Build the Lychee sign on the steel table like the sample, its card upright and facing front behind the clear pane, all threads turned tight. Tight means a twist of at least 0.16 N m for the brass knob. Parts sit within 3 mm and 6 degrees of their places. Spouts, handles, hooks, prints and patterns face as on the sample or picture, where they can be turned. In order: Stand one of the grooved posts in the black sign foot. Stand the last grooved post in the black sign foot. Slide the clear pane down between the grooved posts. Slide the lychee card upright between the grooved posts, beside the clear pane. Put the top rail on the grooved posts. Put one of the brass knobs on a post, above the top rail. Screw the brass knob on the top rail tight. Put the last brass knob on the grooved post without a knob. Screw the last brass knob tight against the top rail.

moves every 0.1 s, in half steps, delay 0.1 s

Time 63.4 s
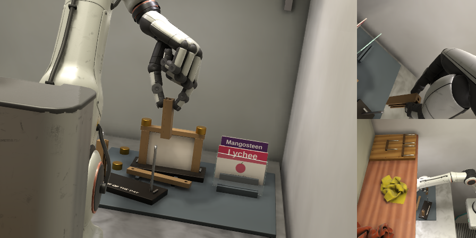C516 R504580569494594465595495470007t522546676i523583678m509564590r485561580l469560572e469508494

R484512500498518504500
R493516497499510503500
R500514496
R500506496498502501500
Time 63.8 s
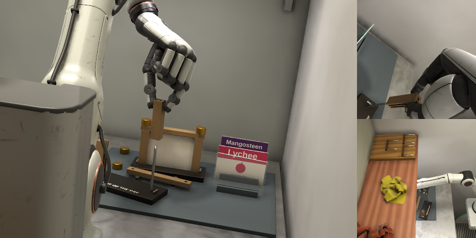C516 R500582570489593466590495457007t522546676i523583678m509564590r485561580l469560572e470511498

R501500497
hold
hold
hold
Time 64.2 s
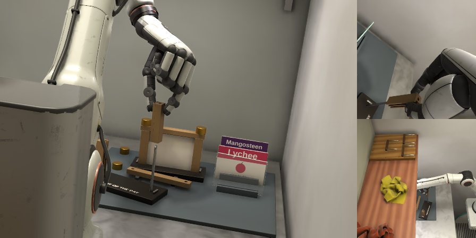C516 R500583569488593465590495457007t522546676i523583678m509564590r485561580l469560572e470512499

hold
hold
R502498496
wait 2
R502500499499500503500
R503502501498500504500
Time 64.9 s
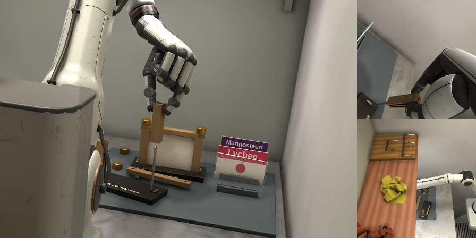C516 R501583569488593465590495457007t522546676i523583678m509564590r485561580l469560572e470512499

R504504500497502502500
R503504498497502502500
hold
R501500497
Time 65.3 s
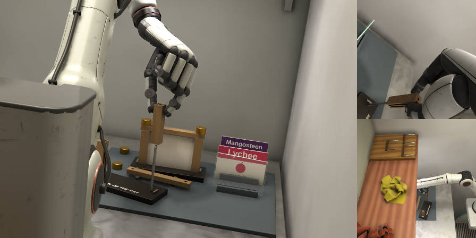C516 R501584569486592463590496456007t522546676i523583678m509564590r485561580l469560572e471513501

hold
hold
hold
R501498497498500501500
R501500497
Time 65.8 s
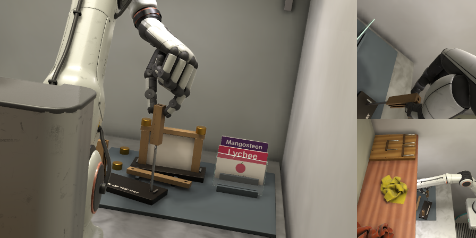C516 R501584569485592463590497456007t522546676i523583678m509564590r485561580l469560572e471513501

R501504497
R501506497
R501508497
R501508497
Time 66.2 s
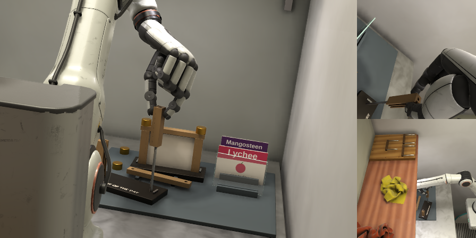C516 R501586569485591462590496456007t522546676i523583678m509564590r485561580l469560572e471514501

R499506498
hold
hold
hold
R502506496
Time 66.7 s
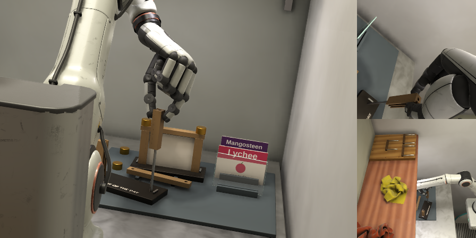C516 R501587569485591462590496456007t522546676i523583678m509564590r485561580l469560572e471514502

R501518497
R501534497
R502544499
R501548497
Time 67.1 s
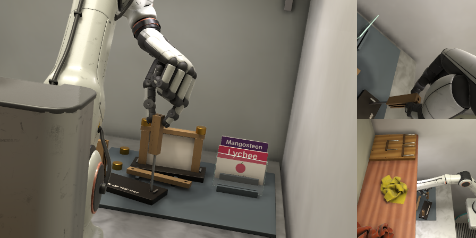C516 R501591569485591462590496456007t522546676i523583678m509564590r485561580l469560572e471514502

R499548498
R499550498
R501548497
R501544497
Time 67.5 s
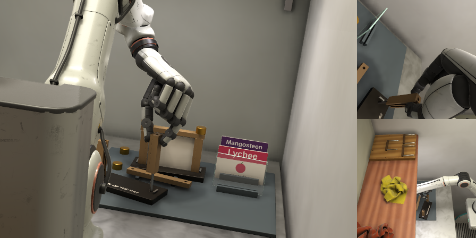C516 R501603569485591462590496456007t522546676i523583678m509564590r485561580l469560572e471516505

R501538497
R502526499
R501514497
R501506497
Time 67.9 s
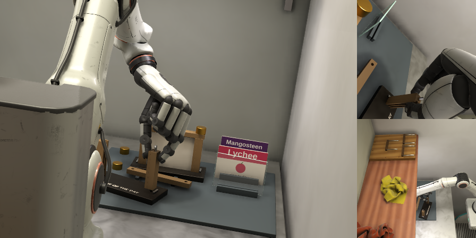C516 R501612569485591462590496456007t522546676i523583678m509564590r485561580l469560572e471518507

R502506496t501508498i501493498
R503504498t500503499i500498499
R502502499t500499500i500501500
Rt500499500i500502500
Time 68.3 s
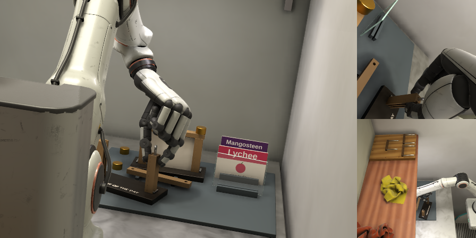C516 R501614569485591462590496456007t522545676i523583678m509564590r485561580l469560572e471518507

Rt500498500i500502500
Rt500498500i499502500
Rt500494500i499507500m500499502r500499502l500499502
Rt500491500i499512500m500501505r500498506l500500504
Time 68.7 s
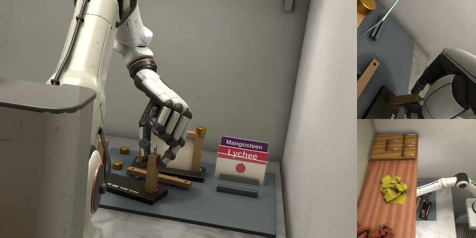C516 R501614569485591462590496456011t521542676i522586678m509564590r485561580l469560572e471518507

Rt500493500m500500507r500498505l501498504
Rt500497500m500499505r500498509l502497507
Rm499498509l501498505
R501496497r500499506l500500504
